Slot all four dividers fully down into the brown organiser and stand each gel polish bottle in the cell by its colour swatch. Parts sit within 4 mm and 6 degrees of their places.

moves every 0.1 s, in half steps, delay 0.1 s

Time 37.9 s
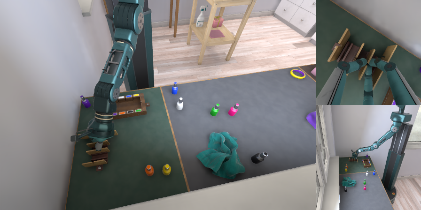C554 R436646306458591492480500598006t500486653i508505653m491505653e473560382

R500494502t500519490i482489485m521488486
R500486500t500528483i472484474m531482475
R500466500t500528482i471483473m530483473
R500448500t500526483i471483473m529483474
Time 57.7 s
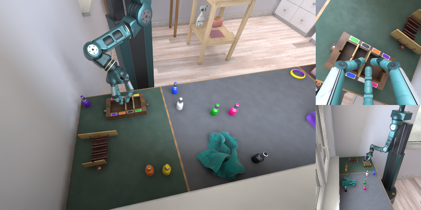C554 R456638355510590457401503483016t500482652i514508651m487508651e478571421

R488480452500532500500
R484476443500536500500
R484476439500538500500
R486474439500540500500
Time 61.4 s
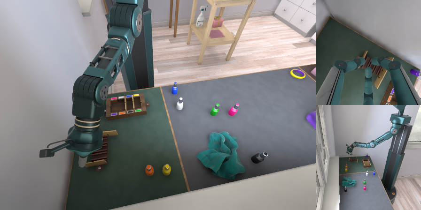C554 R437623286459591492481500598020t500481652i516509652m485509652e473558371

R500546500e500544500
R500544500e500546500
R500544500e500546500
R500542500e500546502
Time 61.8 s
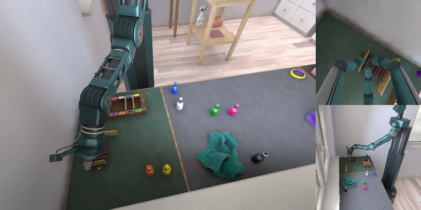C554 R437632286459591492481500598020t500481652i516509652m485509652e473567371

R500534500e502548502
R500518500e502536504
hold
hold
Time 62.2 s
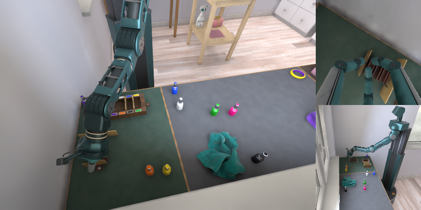C554 R437639286459591492481500598020t500481652i516509652m485509652e473576372

hold
hold
hold
R502506500
R502514500
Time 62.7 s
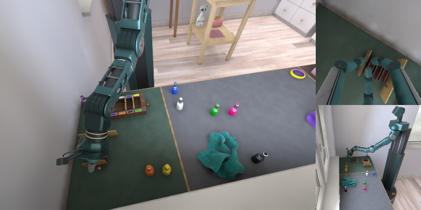C554 R436639286459591492481500598020t500481652i516509652m485509652e473576372

R502526500
R500534500t500503500i498499500m501499501
R500530500t500505500i496498500m503498501
R500520500t500505500i496497500
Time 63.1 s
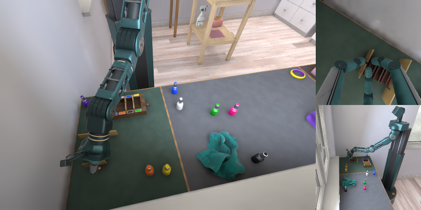C554 R437644286459591492481500598019t500482652i515509652m485509652e473575370

Rt500505500i495497500m505497500
Rt500505500i495497500m505497500
R500500500t500505500i495497500m505497500
Rt500500499i499500499m506497499
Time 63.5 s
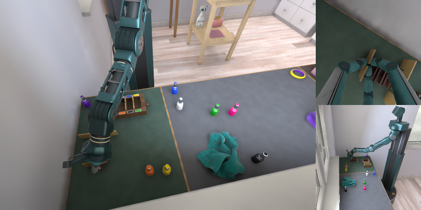C554 R437646286458591492481500598009t500488653i511506653m489506653e473574369

Rt500500499i500500499m506496499
Rt500508496i492495495m508495495
Rt500520490i479488487m518490487
R500492500t500529483i470482476m527484476e502492500
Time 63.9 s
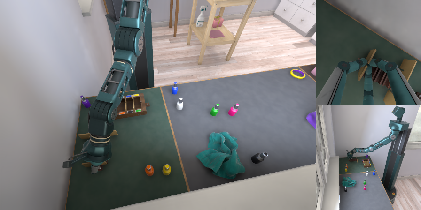C554 R437646286459591492481500598004t500487653i509505652m493504653e473574369

R500478500t500530481i470482475m529483474e502478500
R500462500i470483473e502466502
R502450502t500528482m529483473e502464504
R502446502e502462506
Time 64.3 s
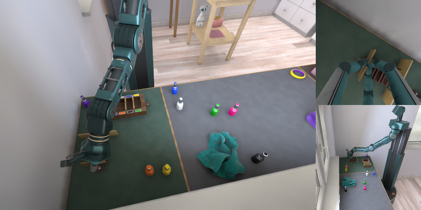C554 R437642286458591492481500598000t500489653i506503651m495503651e473570369

R500452502e502458502
R500454500i471483474e500456500
R500456500e500454498
R500454500e500454500
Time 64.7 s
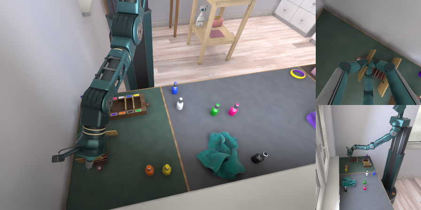C554 R437632286459591492481500598000t500489653i506503651m495503651e473562370

R500454500e500454500
R500454500e500454498
R500462500e500452496
R500472500e498450494
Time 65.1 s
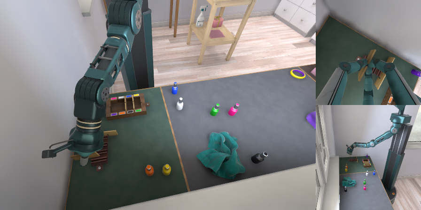C554 R437622286459591492481500598000t500489653i506503651m495503651e473553370

hold
hold
hold
hold
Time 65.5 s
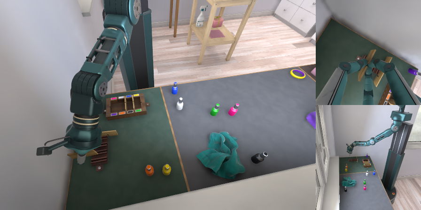C554 R437619286459591492481500598000t500489653i506503651m495503651e473546369

hold
hold
R500500504500498500500
R502502512500492500500
R503504522500486500500
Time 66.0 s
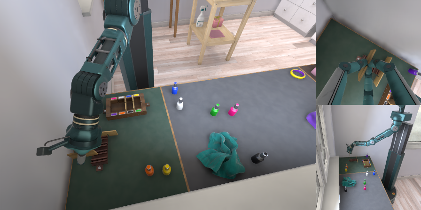C554 R437619286459591491480500598000t500489653i506503651m495503651e473547370

R505506534500478500500
R504508544500472500500
R506510554500466500500
R508510558500462500500
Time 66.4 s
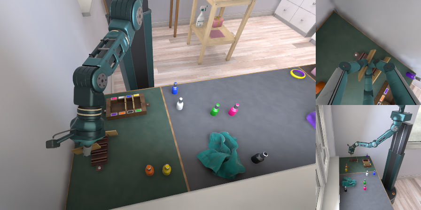C554 R438620293460591486467500594000t500489653i506503651m495503651e473556380

R508512562500460500500
R506512560500460500500
R506512560500460500500
R508510560500460502500
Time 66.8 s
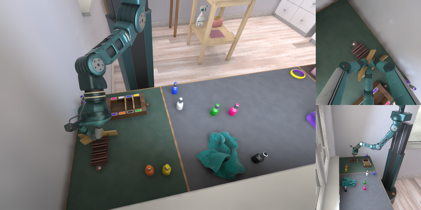C554 R439623305466591475442501582000t500489653i506503651m495503651e473565395

R508512560500460502500
R508512560500462500500
R506512560502462500500
R506512560502460500500
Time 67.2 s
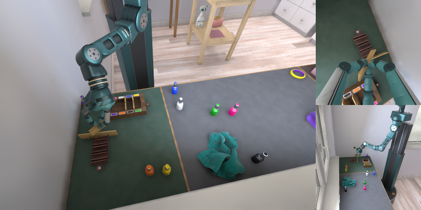C554 R441625317473590466422500562000t500489653i506503651m495503651e474569406

R506512560502460500500
R506512560500460500500
R508514560500460500500
R506512558500462500500
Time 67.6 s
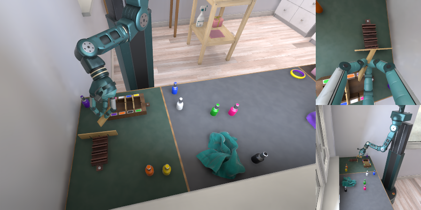C554 R443627329484590460407500538000t500489653i506503651m495503651e475571412

R506512560502462500500
R506512558502460500500
R506514558502460500500
R506514556502462500500
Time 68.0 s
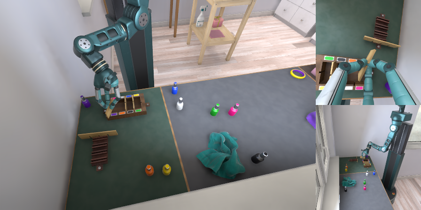C554 R445630341495590457401500510000t500489653i506503651m495503651e475572416

R506512550502468500500
R506512542502472500500
R505520530502480500500
R501528518500488500500
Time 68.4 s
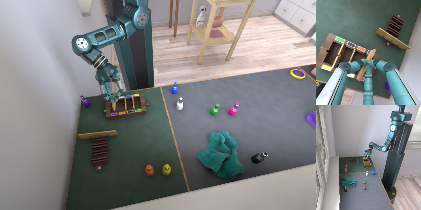C554 R446632352506590457401500487000t500489653i506503651m495503651e474572418

R500526508500494500500
R500518504
hold
hold
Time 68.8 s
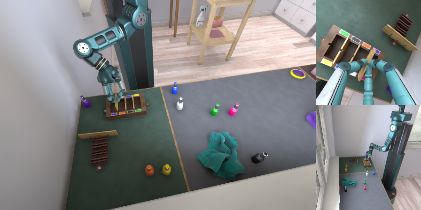C554 R447637354509590458402500480000t500489653i506503651m495503651e473572418

R500500500
hold
hold
R500500500500498498500
R498500500
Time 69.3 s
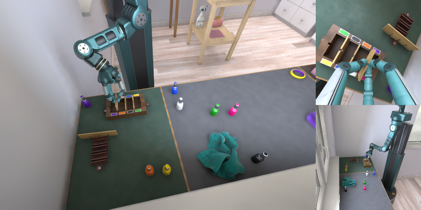C554 R447638354508590458402500481000t500489653i506503651m495503651e473572418

R498504500498498498500
R498508500498496498500
R498516500498498498500
R498524500
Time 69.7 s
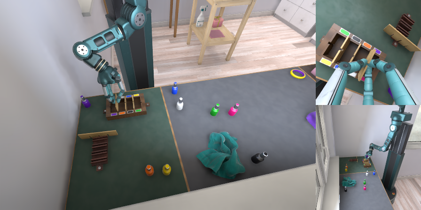C554 R446639354511590457402502478000t500489653i506503651m495503651e472572417

R500528502
R500528502
R500530502
R500530500
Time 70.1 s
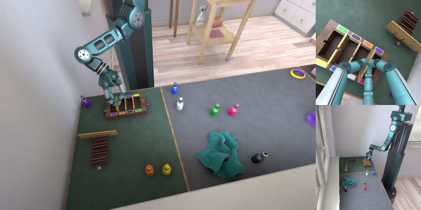C554 R446644354511589457402502478000t500489653i506503651m495503651e470571416

R500522500
R500514500
hold
hold
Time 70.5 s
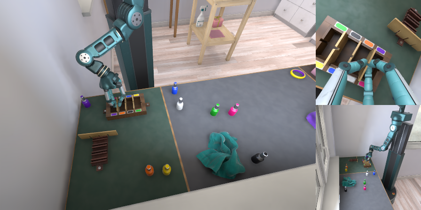C554 R446646354511589456402502478000t500489653i505503651m495503651e469571415

hold
R502506500t500515492i484491489m516491489
R502502500t500501500i499500500m501500500
R500500500t500499500i501500500m499500500
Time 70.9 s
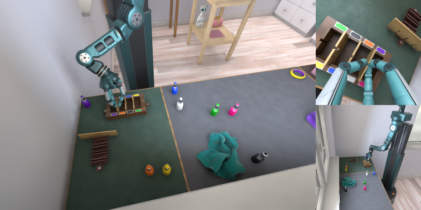C554 R446646354511589457402502479000t500489653i506503651m495503651e469571415

Rt500499500i501501500m499501500
Rt500499499i501501499m499501499
Rt500498499i502501499m499501499
R502498500t500497499m498501499
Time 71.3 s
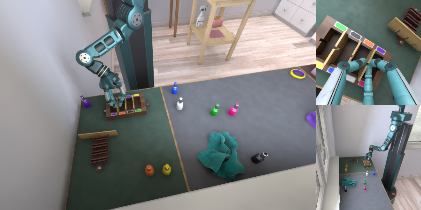C554 R446646354511590457402502479005t500486653i508505651m492504652e469571415

R502494500i502501500
R502482500t500500499
R500470500t500499500i504502501m496503501
R498462496500504500500t500498500i505503501m495503501
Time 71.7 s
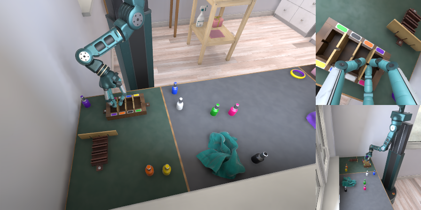C554 R446644354511590457402502479010t500484652i510506651m491505651e470571416

R496466492502510498500i505503501m495503501
R497478486504516496500t500499500m496502501
R495492482506522496500
R493498476508530494500
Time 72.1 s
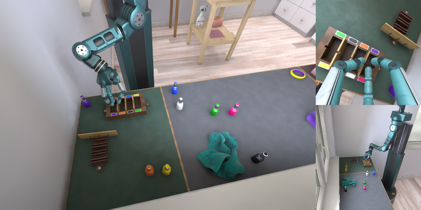C554 R446638352509590458401504487019t500482652i515509652m485508652e471571416

R491500472508534494500
R489500470508536494500
R489500470508538494500
R489498468510538492500
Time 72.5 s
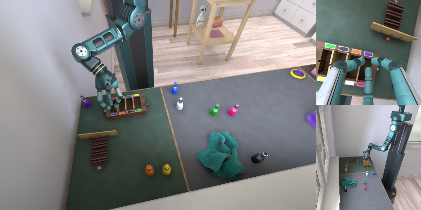C554 R443638347503593463401508511020t500482652i515509652m485509652e471571415

R489498468510538492500
R489500468510538494500
R489500470508538494500
R489498470508536494500
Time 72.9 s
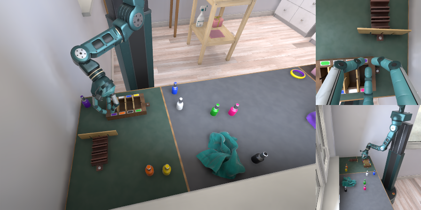C554 R441638340498595470408510538020t500482652i515509652m485509652e470570412

R489500470508536494500
R491500470510538494500
R489500468510538494500
R489500468508538494500
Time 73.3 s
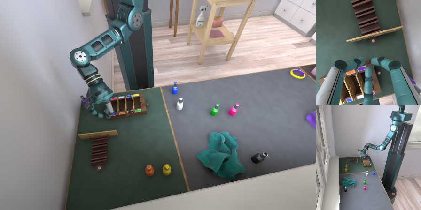C554 R439638334495597477422511562020t500482652i515509652m485509652e469569408

R489500468508538494500
R489498470508538494500
R489498470510536494500
R489500470510536492500
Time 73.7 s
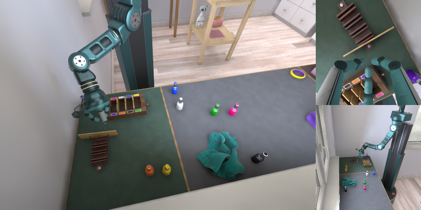C554 R436638328495599485442509581020t500482652i515509652m485509652e467567403

R489500468508538492500
R489500470508538494500
R489500470508536494500
R489498472508534494500
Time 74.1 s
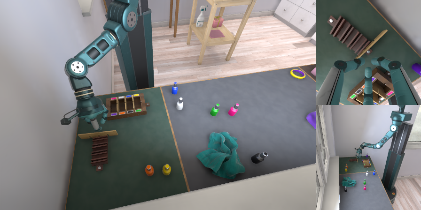C554 R434638322497600493465505594020t500482652i515509652m485509652e465564396

R491498476508530496500
R493500482506522498500
R495500486504516498500
R496500492502510498500
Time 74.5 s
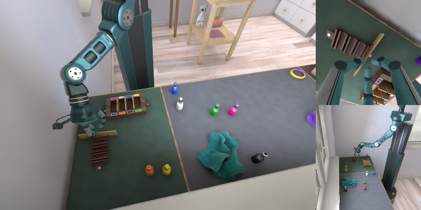C554 R432638317499600499484501599020t500482652i515509652m485509652e463559389

hold
hold
hold
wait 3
R500506500
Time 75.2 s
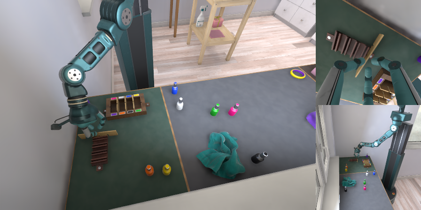C554 R432638317500600499487501599020t500482652i515509652m485509652e462558387

R500512498
R500524498
R500532498t500503500i498499500m502499500
R500530500t500505500i496498500m504498500
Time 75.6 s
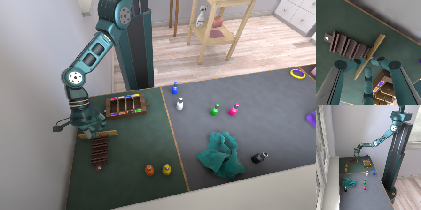C554 R432642316500600500487500599019t500482652i515509652m485509652e461556386

R500520500
Rt500505500i496498500m505497500
R500502500t500505500i496498500m505497500
Rt500505500i496498500
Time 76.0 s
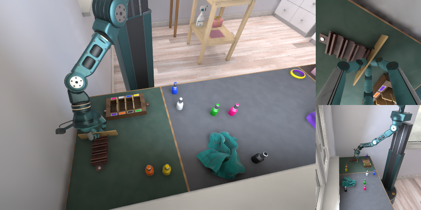C554 R432645316500600499487500599010t500487653i512507652m489506653e459553382

Rt500499500i496498500m500500499
R500500500502500500500i495497500m500500499
Ri495497499
R500500500t500507497i494497496m506497497
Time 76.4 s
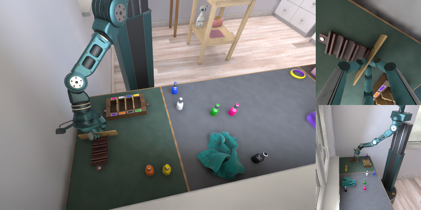C554 R432645316500600500487500599007t500486653i508505653m490506652e459553382

Rt500518491i484491488m518489488
R500494500t500527484i475485478m528484478
R500482500t500529481i472483474m529483475
R500462500i471483474
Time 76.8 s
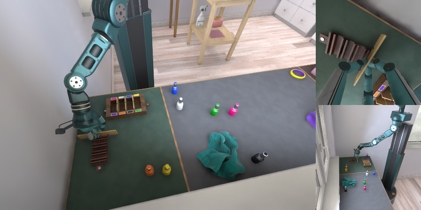C554 R432645316500600500487500599000t500488652i505503651m494503650e459553382

R502446502t500527482
R506442508
R511450518
R521468535
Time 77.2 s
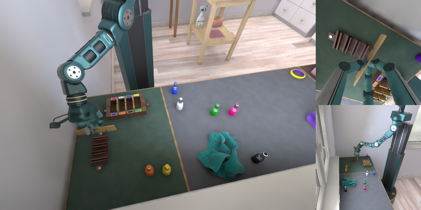C554 R433635317500600500487500599000t500488652i505503651m494503650e463559389

R532486553500498500500
R545496574500496500500
R553498586500496500500
R559498594500496500500
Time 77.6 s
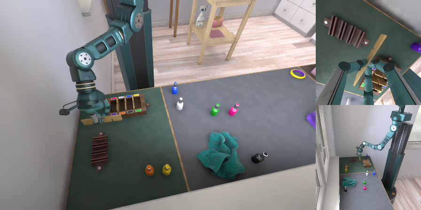C554 R440631329499600500485500599000t500488652i505503651m494503650e470567401

R559496596500494500500
R555498590
R549500580500496498500
R538506561
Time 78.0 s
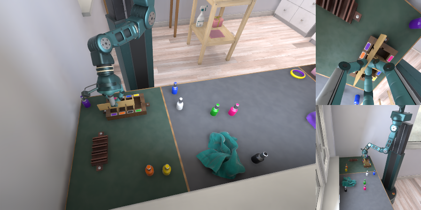C554 R452631348499600499482501598000t500488652i505503651m494503650e482573421

R526510545502498500500
R515508527502498500500
R508504512
hold
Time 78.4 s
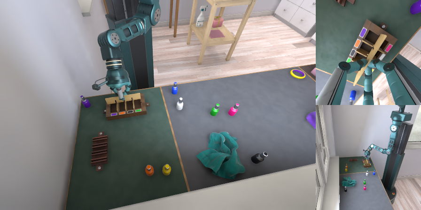C554 R457632357500600500481500598000t500488652i505503651m494503650e488574430

hold
hold
R500500500
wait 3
R500500502498502500500
R498502502496504498500
